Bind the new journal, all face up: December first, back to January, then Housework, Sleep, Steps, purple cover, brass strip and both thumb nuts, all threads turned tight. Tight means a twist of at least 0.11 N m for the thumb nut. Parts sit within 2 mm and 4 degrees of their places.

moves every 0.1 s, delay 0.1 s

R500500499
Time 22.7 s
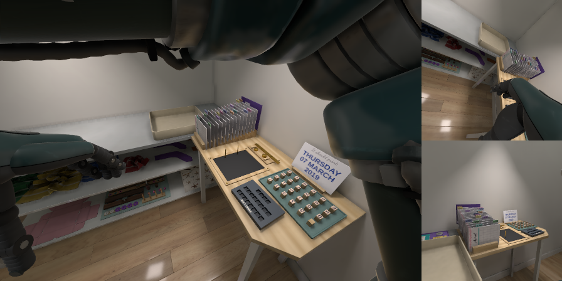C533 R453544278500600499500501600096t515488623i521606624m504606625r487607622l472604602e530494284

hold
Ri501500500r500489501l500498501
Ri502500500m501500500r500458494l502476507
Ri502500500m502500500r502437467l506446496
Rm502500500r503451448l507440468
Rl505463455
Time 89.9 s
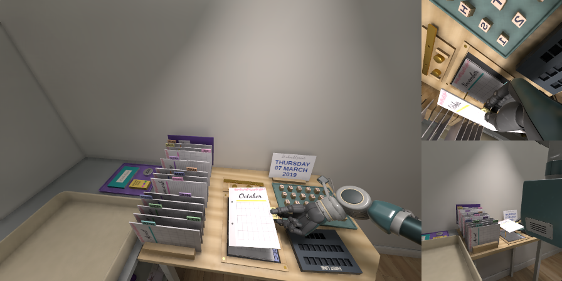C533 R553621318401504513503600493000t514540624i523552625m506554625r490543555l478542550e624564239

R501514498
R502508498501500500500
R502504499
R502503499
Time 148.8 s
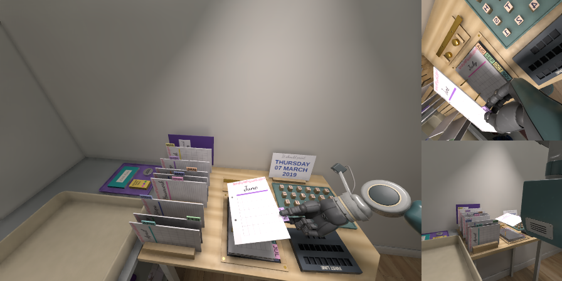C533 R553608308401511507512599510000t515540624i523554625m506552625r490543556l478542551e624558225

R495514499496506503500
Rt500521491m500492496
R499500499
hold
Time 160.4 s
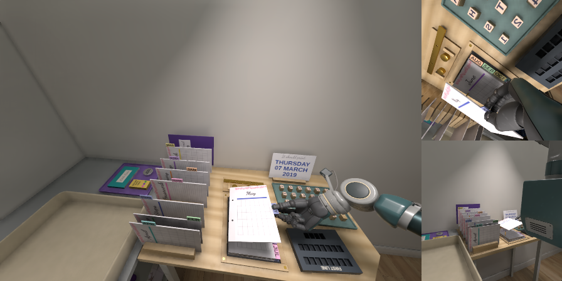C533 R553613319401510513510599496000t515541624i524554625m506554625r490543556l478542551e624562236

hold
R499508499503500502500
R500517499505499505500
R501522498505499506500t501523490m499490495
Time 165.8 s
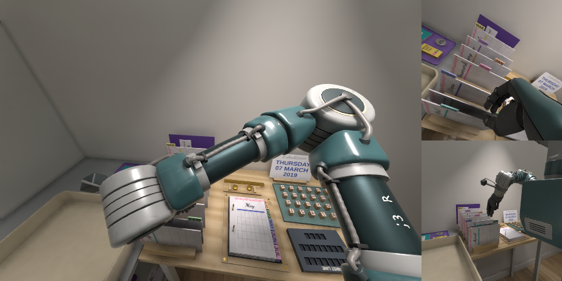C533 R471591300494600500521502598008t515535624i524558625m506558625r490540566l479539560e543525308

R473511498508490492500
R486506499505494496500
R495502499
hold
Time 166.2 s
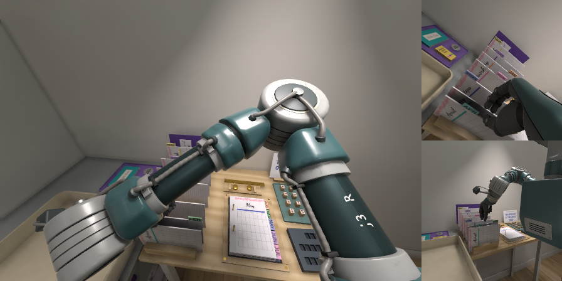C533 R463594300501600507510493599008t515535624i524558625m506558625r490540566l479539560e531524307

hold
hold
R490505500
R481511501
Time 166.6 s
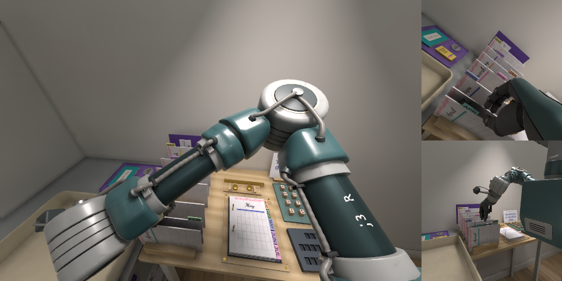C533 R461595301501600507511493599008t515535624i524558625m506558625r490540566l479539560e530525308

R480516501
R486518501e487518505
R494517500e493522507
R498514500e498520507
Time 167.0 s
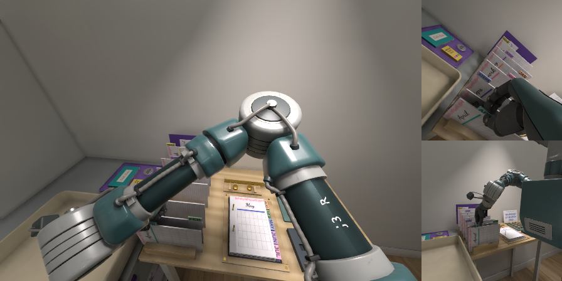C533 R456602301501600507511493599008t515535624i524558625m506558625r490540566l479539560e524532309

R500508499e500515505
Re501512504
hold
R500500499
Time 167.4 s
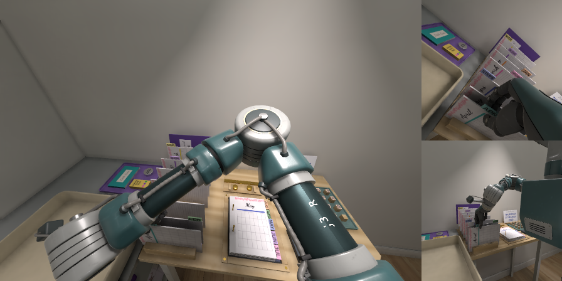C533 R456604301501600507511493599008t515535624i524558625m506558625r490540566l479539560e524537311

hold
Rt500505500i500496500m500495500
hold
Rt500505500i500496500m500495500
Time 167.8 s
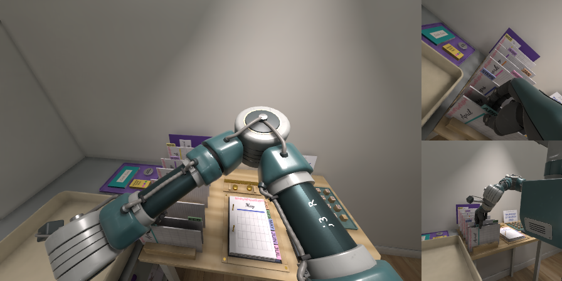C533 R456604301501600507511493599002t515538624i524555625m506555625r490540566l479539560e524537311

Rt500501500i499495500m500498500
Rt500505498i499498499m500498498
Rt501514495i498495498m499494497r500500497l500501498
Rt502522491i498492496m499491495l501500497
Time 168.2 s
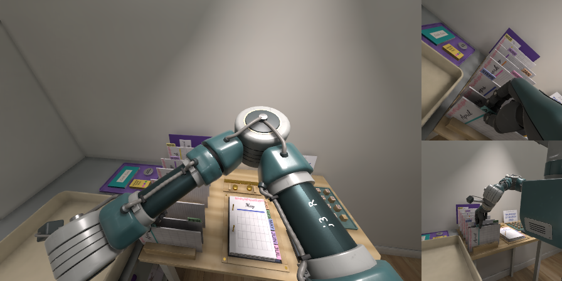C533 R456604301501600507511493599000t515539624i524554625m506554625r490540565l478539559e524537311

Rt503522491i498491496m499490495r500500497l501501497
Ri498490496m499489495r500500497l501501497
Rr500500497
Rr500500497l500500498
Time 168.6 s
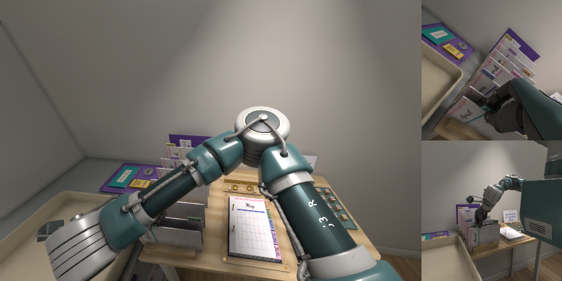C533 R456604301501600507511493599000t515541624i524553625m505553625r490540561l479540555e524537311

Rr500500497l500500498
hold
Rr500501497l500501498
hold
R500500499
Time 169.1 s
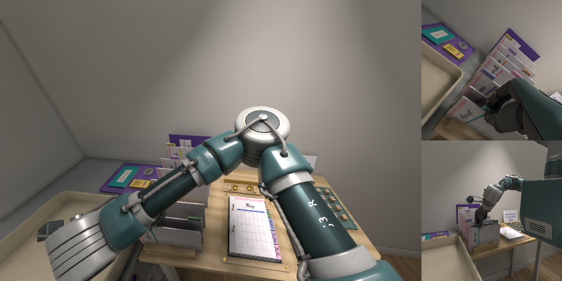C533 R456604301501600507511493599000t515540624i524553625m505553625r490541558l478541553e524537311

Rt502521491r500501499l500501499
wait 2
R501486500499500500500r499502499
R501470500497500501500
R506455500495500501500e521465491
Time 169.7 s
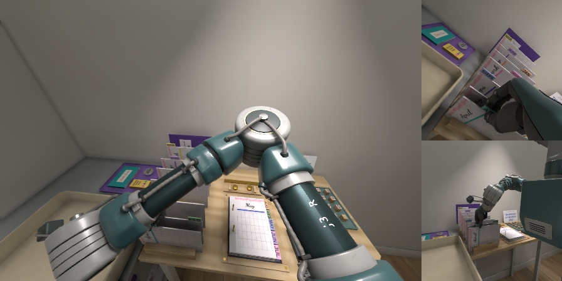C533 R456600301501600506511494599000t515540624i524553625m505553625r490543556l478542551e526535310

R512446498495500500500e526447482
R518440496497500500500e532439473
R521440496e535451474
R523442496499501501500e538458472
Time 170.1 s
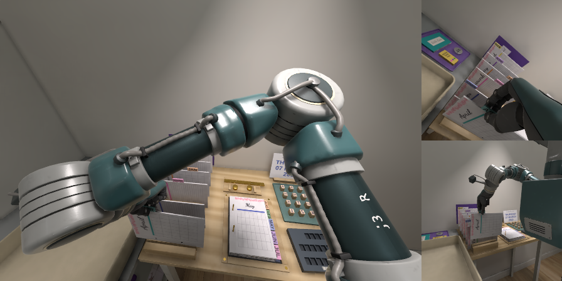C533 R462578301500600500511500599000t515540624i524553625m505553625r490543556l478542551e538512301

R525446498497503504500e542470476
R533461502490508511500e557495489
R544479508483513518500e573520499
R556494513480516521500e585537498
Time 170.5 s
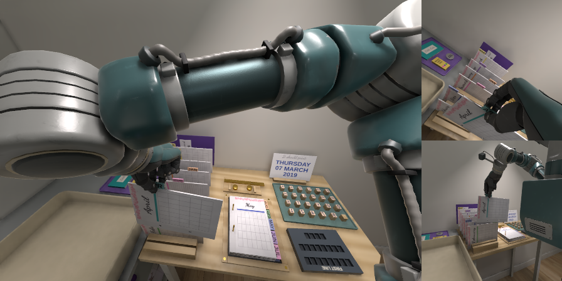C533 R477558302484598488520515597000t515540624i524553625m505553625r490543556l478542551e562509295

R563502515481516521500e587545488
R565508514482516519500
R564511513483515517500
R562515513483516515500
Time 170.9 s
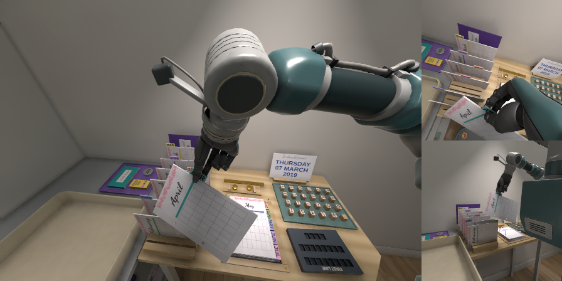C533 R499559306455585472531544584000t515540624i524553625m505553625r490543556l478542551e596529286

R562518514482516515500
R561522515482517515500
R559526516483518515500
R555531516483519515500
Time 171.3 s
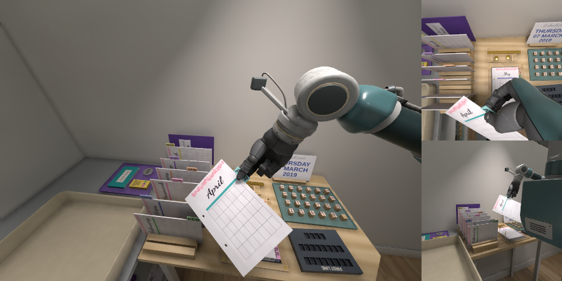C533 R524567312430563467536571561000t515540624i524553625m505553625r490543556l478542551e615548267

R551537516483519515500
R546543517483520514500
R540548517484520514500
R533552516485520513500
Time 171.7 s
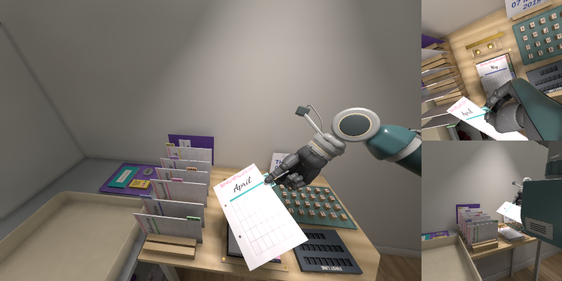C533 R546585322409535479529592527000t515540624i524553625m505553625r490543556l478542551e622558252

R527554515486520513500
R519552513488519512500
R511547509489517510500
R503537504491515508500
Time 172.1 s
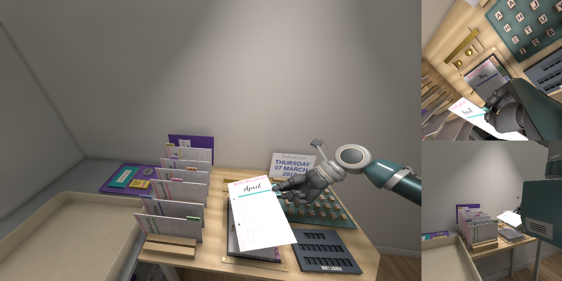C533 R554606328401515500515599502000t515540624i524553625m505553625r490543556l478542551e623562247

R499526501493512506500
R498513500497507504500
hold
R499500499500500500500
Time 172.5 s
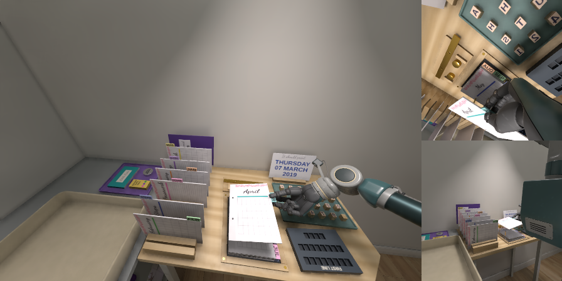C533 R554613329401509511509599495000t515540624i524553625m505553625r490543556l478542551e623564247

hold
R499500499
R499508499501499501500
R499517498501499503500
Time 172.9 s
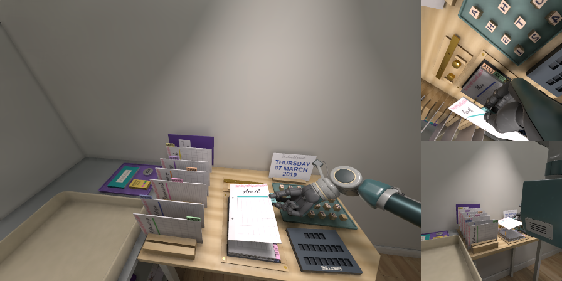C533 R555614329401509510509600495000t515540624i524553625m505553625r490543556l478542551e623564247

R499522498501499504500
R500521499502499504500m500489493
R500519498502499503500
R501516498e499501505
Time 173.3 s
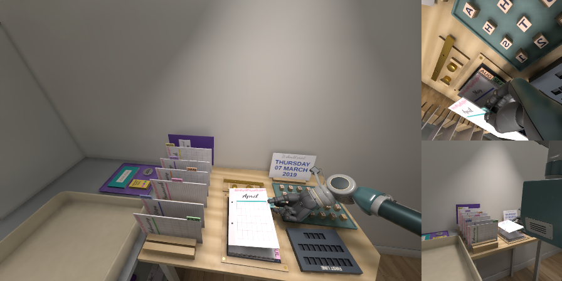C533 R555622329400504509503600497000t515540624i524553625m506553625r490543556l478542551e622567249

R502511498
R502505499
R502503499
R501502499
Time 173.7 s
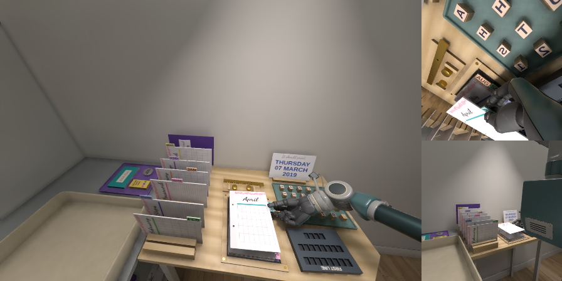C533 R556627329400503509503600498000t515540624i524553625m507553625r490543556l478542551e622567250

R500501499
hold
hold
Ri497490495m499490495
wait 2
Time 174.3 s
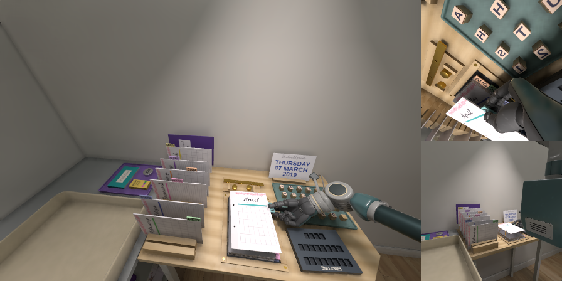C533 R556627329400503509503600498000t515540624i523553625m507553625r490543556l478542551e622567250

hold
R497496500500501498500
R495492500501503496500
R494491499501503495500
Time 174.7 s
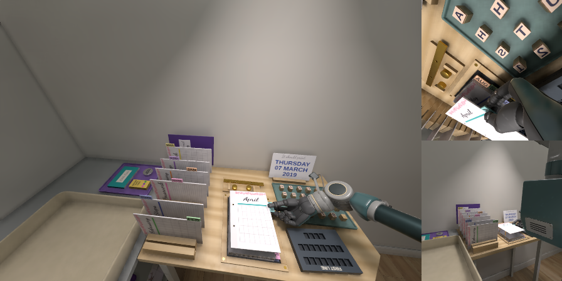C533 R555626329401506511506600498000t515540624i523553625m507553625r490543556l478542551e622566249

R495492499500503495500
R498496499
R500499499
R501501499
